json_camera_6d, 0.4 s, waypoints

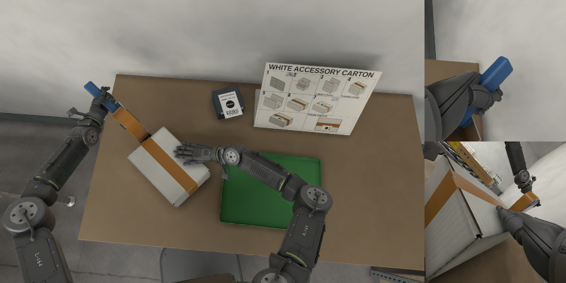R -68 71 1036, -33 20 92, -93 -22 -29, 25, tips 47 87 63, 22 120 81, 4 129 86, -15 121 82, -33 104 70. L -371 -192 935, 62 -78 6, 49 33 -80, 0, tips 29 -56 84, 18 -39 97, 4 -25 69, -8 -23 70, -18 -30 72. Base. Camera 1066, 0 -32 -95
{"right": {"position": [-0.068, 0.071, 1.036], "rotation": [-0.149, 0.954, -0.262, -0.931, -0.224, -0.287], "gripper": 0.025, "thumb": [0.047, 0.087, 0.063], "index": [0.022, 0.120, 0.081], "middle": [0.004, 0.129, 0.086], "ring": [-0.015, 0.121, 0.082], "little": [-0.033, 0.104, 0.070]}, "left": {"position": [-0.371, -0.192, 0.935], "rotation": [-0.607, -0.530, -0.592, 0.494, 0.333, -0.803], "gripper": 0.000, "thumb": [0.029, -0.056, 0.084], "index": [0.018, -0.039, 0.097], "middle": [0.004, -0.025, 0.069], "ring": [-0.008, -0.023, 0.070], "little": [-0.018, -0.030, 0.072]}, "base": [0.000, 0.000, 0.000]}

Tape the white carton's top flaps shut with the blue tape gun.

{"right": {"position": [-0.066, 0.074, 1.043], "rotation": [-0.145, 0.953, -0.265, -0.944, -0.213, -0.251], "gripper": 0.010, "thumb": [0.047, 0.087, 0.063], "index": [0.023, 0.111, 0.090], "middle": [0.004, 0.117, 0.096], "ring": [-0.015, 0.121, 0.082], "little": [-0.033, 0.104, 0.071]}, "left": {"position": [-0.369, -0.191, 0.940], "rotation": [-0.626, -0.544, -0.559, 0.477, 0.300, -0.826], "gripper": 0.000, "thumb": [0.029, -0.077, 0.055], "index": [0.016, -0.032, 0.093], "middle": [0.004, -0.025, 0.064], "ring": [-0.008, -0.022, 0.064], "little": [-0.014, -0.024, 0.064]}, "base": [0.000, 0.000, 0.000]}
